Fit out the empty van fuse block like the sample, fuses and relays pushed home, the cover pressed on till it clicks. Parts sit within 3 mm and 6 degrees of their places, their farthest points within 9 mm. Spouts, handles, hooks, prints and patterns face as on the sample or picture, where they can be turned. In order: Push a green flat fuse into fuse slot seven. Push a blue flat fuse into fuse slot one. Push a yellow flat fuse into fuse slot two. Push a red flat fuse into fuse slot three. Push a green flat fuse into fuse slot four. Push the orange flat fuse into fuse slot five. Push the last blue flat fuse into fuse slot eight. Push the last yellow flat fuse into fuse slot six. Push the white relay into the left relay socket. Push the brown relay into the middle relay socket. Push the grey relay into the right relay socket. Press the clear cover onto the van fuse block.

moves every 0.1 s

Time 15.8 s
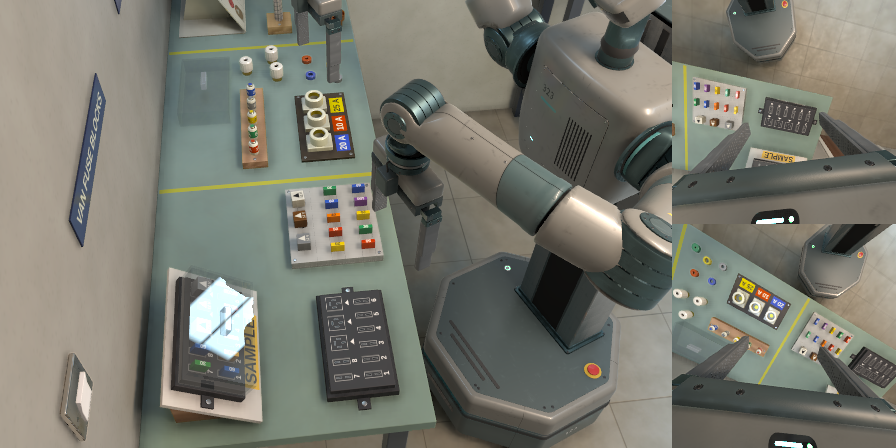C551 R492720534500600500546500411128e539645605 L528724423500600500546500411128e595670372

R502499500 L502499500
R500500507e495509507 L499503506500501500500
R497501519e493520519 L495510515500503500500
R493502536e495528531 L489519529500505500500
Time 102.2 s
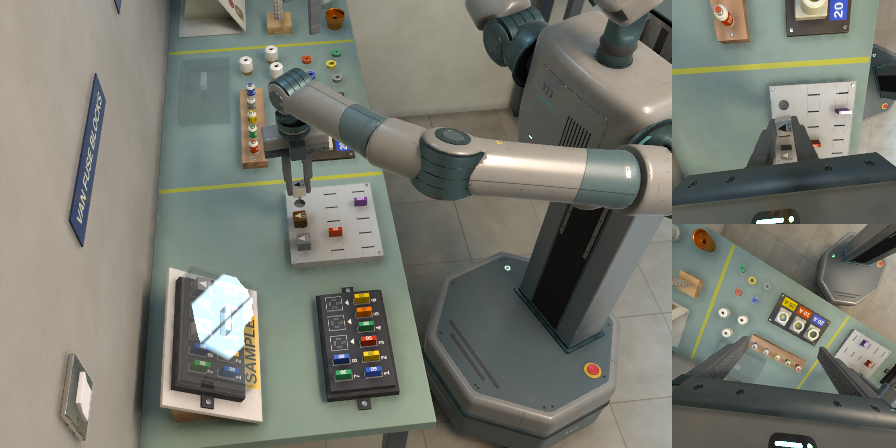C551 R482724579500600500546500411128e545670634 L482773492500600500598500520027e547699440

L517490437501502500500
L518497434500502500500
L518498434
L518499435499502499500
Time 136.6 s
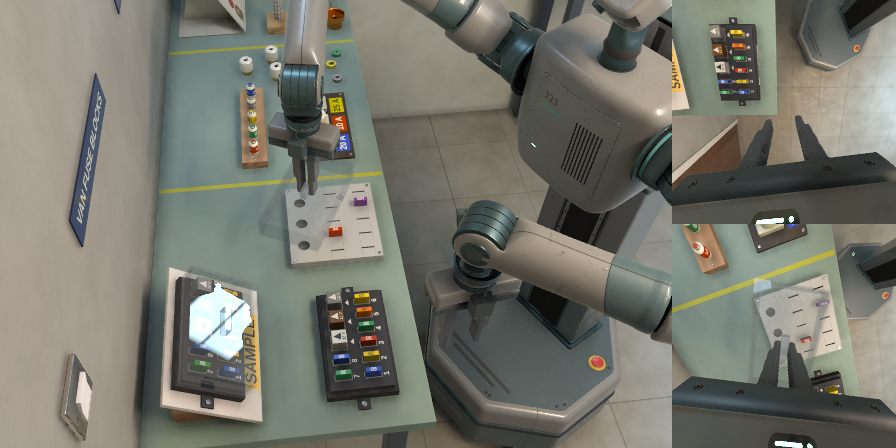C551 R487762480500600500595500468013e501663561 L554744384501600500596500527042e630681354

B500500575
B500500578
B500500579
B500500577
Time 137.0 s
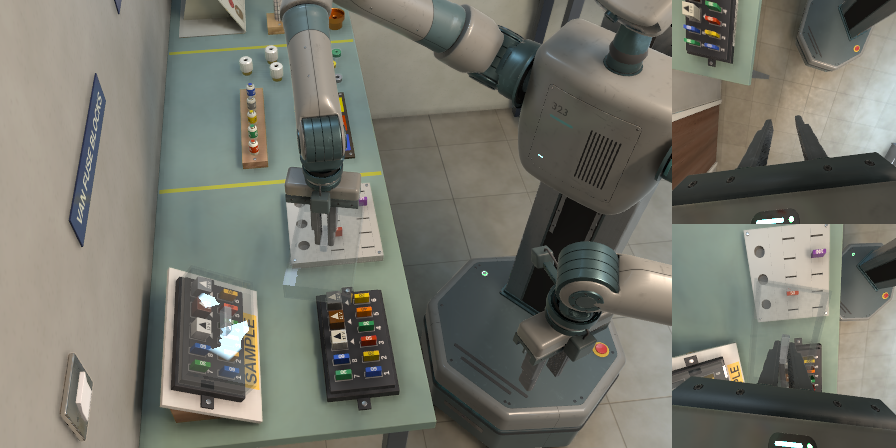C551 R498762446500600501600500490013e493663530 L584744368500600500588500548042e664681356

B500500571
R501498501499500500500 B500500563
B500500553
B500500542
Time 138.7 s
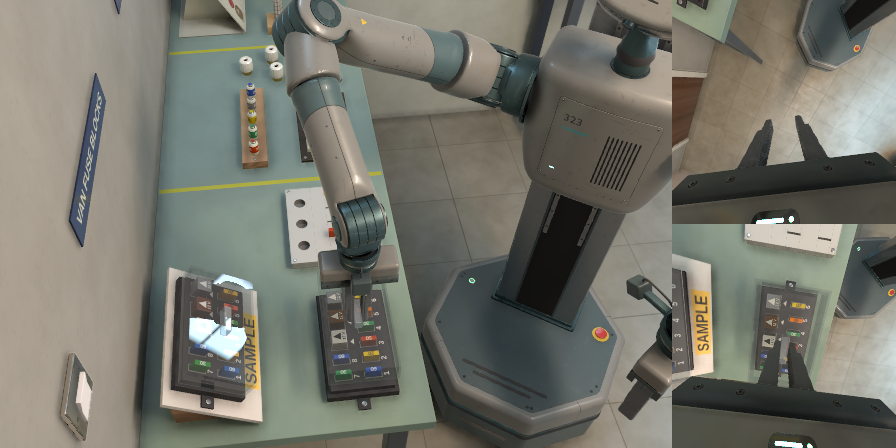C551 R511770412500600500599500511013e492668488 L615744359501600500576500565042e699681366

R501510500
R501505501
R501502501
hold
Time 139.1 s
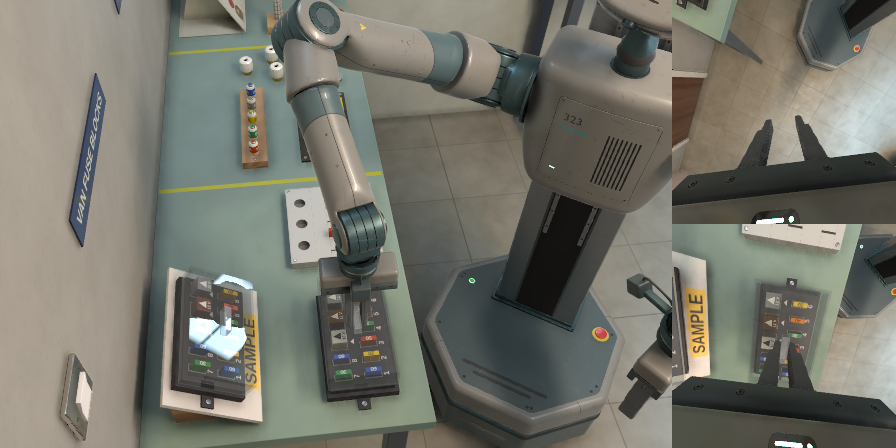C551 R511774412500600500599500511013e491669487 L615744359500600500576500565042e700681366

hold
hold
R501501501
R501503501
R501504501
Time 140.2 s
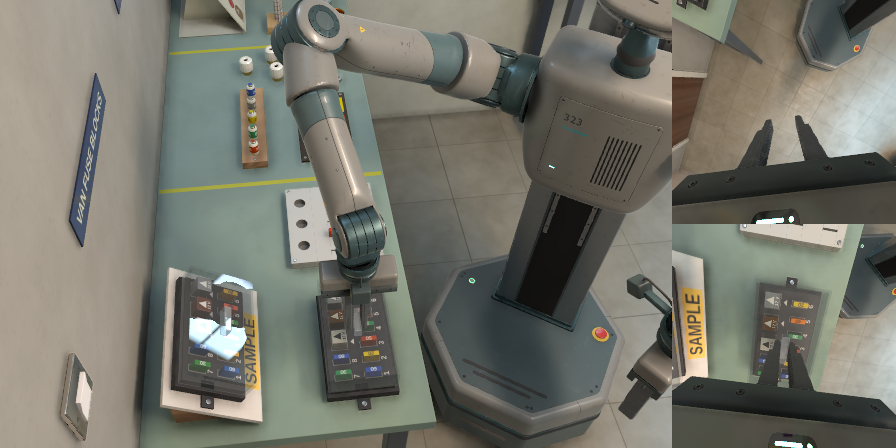C551 R511776412500600500599500511013e491670486 L615744359500600500576500565042e700681366

R500503500
R501505501
R501504501
hold
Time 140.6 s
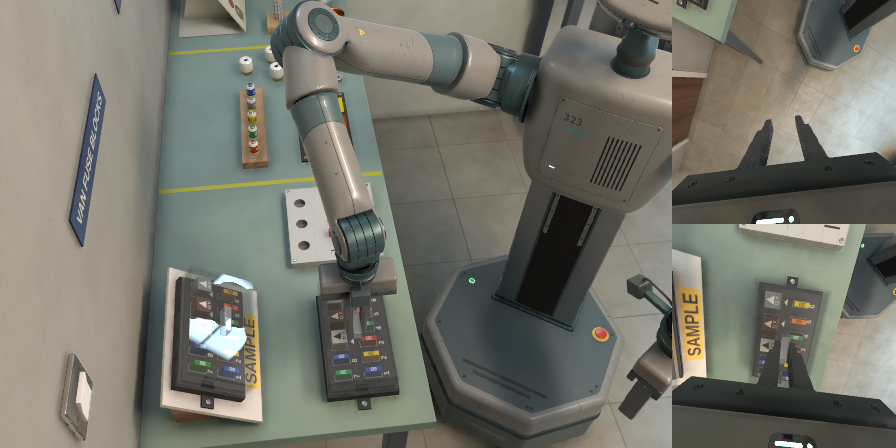C551 R511778412500600500599500511013e491671486 L615744359500600500576500565042e700681366

hold
hold
R501503501
R501508501
R501514501
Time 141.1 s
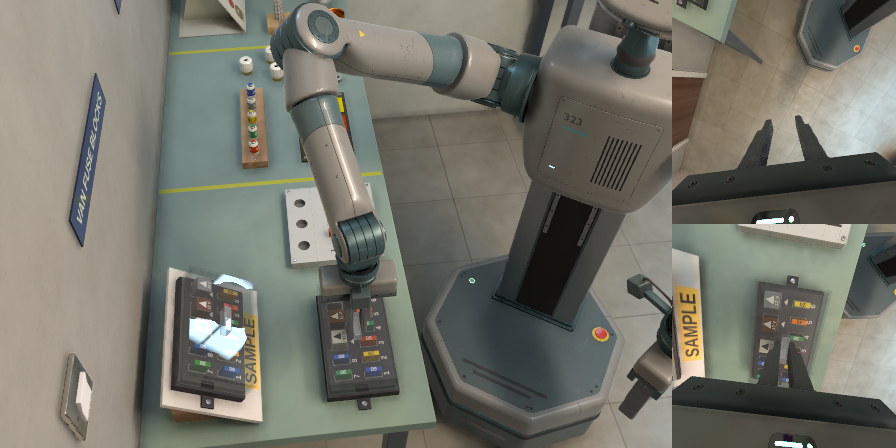C551 R511779412500600500599500511013e491671485 L615744359500600500576500565042e700681366

R501517501
R500520501
hold
R500509501
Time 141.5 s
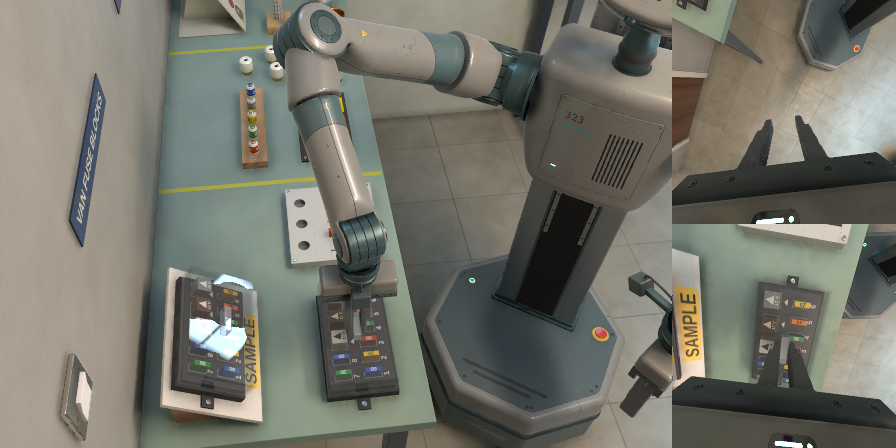C551 R511779412500600500599500511013e491672484 L615744360500600500576500565042e699681365

R500498501
R500496501
R501495501
hold
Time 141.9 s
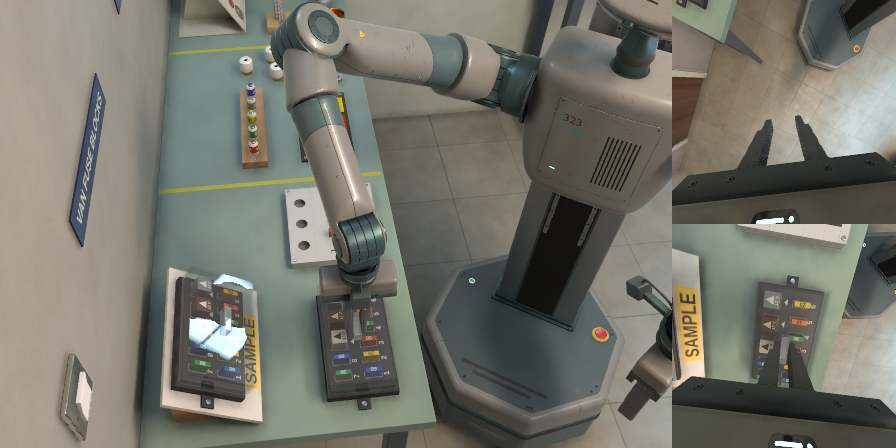C551 R511779412500600500599500511013e491671485 L615744359501600500576500565042e699682366

R501495500
hold
R501498501500500500500
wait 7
R501498501500500500529
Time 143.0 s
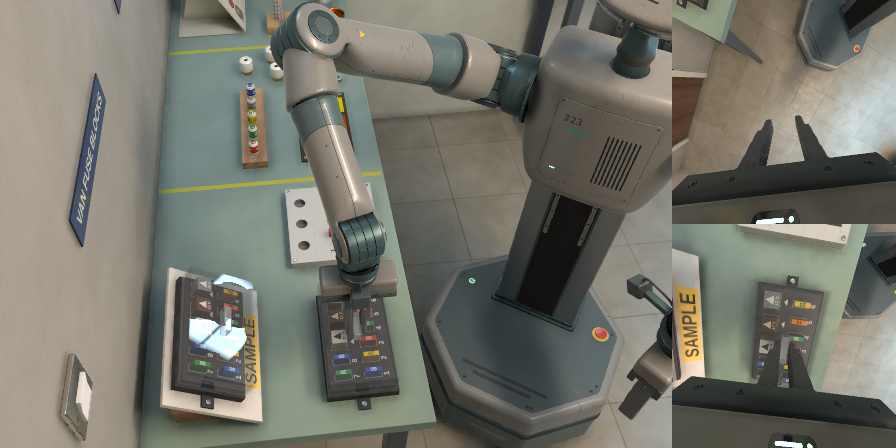C551 R511779412500600500599500511013e491671485 L615744359500600500576500565042e700681366

R501499501
hold
hold
hold
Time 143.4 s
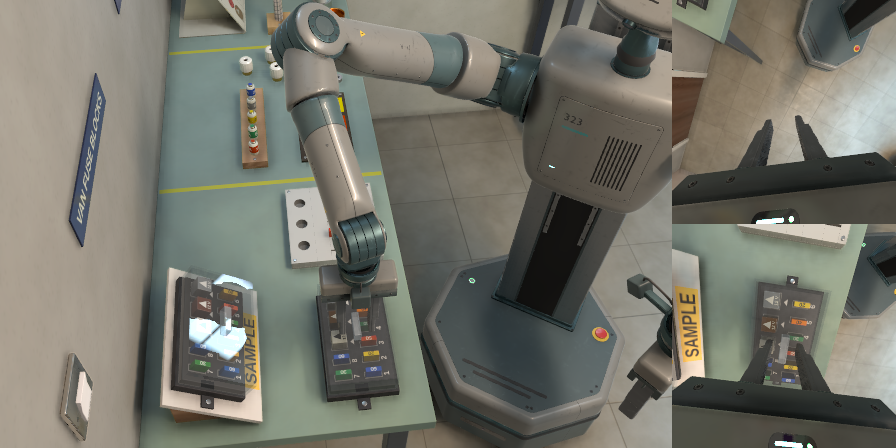C551 R511779412500600500599500511042e491671485 L615744359500600500576500565042e700681366

R500490501
R500475500
R500456500
R501442500
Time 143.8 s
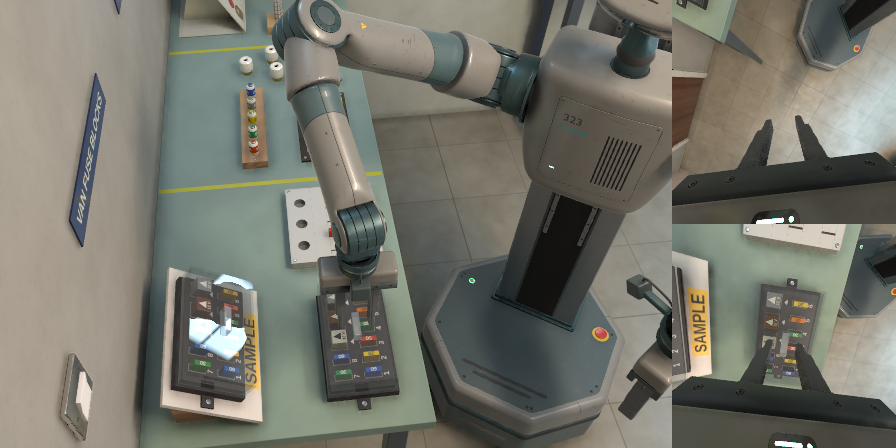C551 R511770412500600500599500511042e492668487 L615744359501600500576500565042e699681366

R501441501e505483514
R501449501e500493511
R501466501e497501507
hold
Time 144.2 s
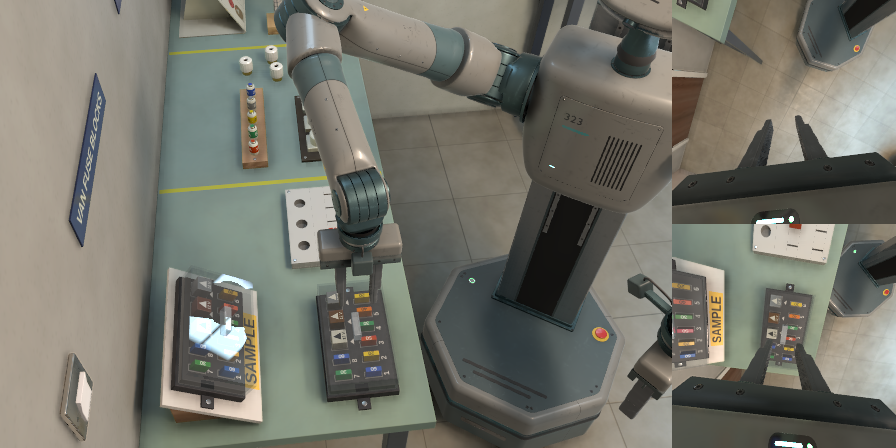C551 R511754412500600500599500511042e493664492 L615744359500600500576500565042e700681366

R500494501
hold
hold
hold
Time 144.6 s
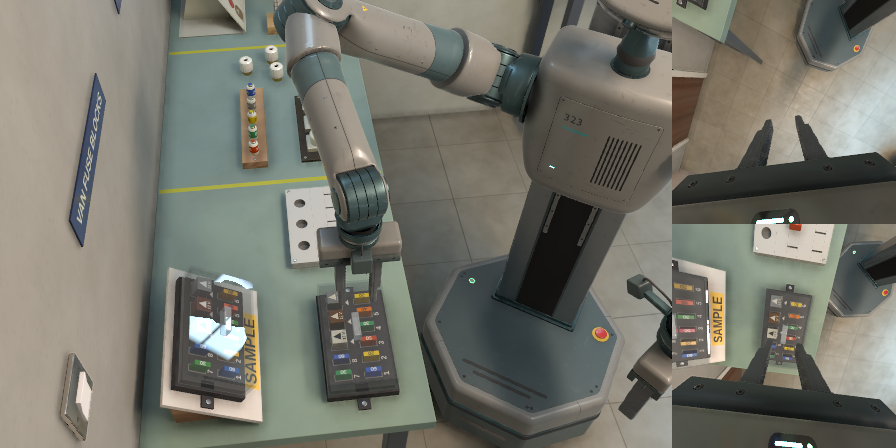C551 R511753412500600500599500511042e492664493 L615744359500600500576500565042e699681366

hold
hold
hold
hold
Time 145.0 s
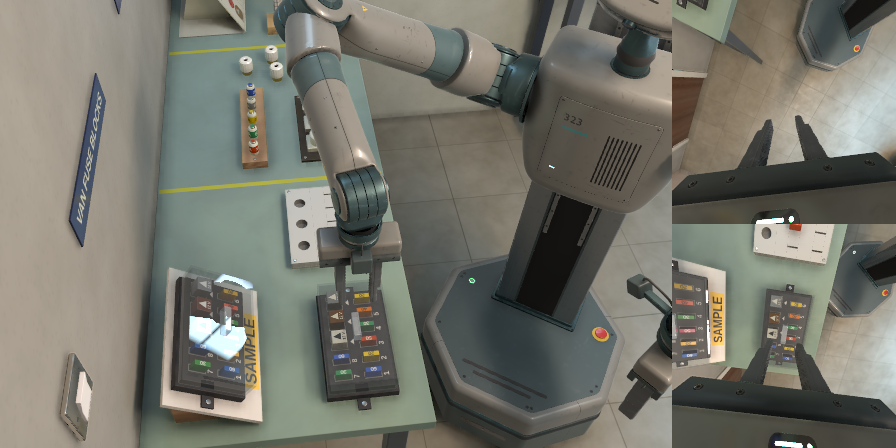C551 R511753412500600500599500511042e492664493 L615744359500600500576500565042e699681366

done
